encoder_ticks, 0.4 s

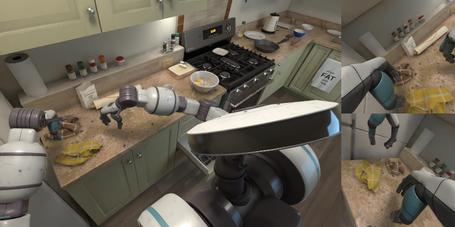R joints 85 22 -60 103 46 -84 37, 731 89 1042, 0 0 -100, 87 50 -1, 60, tips 21 18 153, 30 98 155, 6 98 154. L joints 72 51 -30 104 55 -83 21, 779 340 1105, 5 -1 -100, -98 17 -5, 49, tips 21 -23 153, 30 -92 154, 6 -93 154. Torso joints 488. Base. Camera 34 264 1796, 54 -45 -71, -61 -79 4
3018,2300,1366,3224,2568,1094,2467,60,21,18,153,30,98,155,6,98,154,2863,2632,1705,3229,2669,1109,2290,49,21,-23,153,30,-92,154,6,-93,154,488,0,0,2048

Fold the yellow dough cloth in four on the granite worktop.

3018,2237,1332,3176,2508,1094,2528,60,21,18,153,30,98,155,6,98,154,2844,2665,1736,3253,2719,1132,2253,49,21,-23,153,30,-92,154,6,-93,154,487,0,0,2048
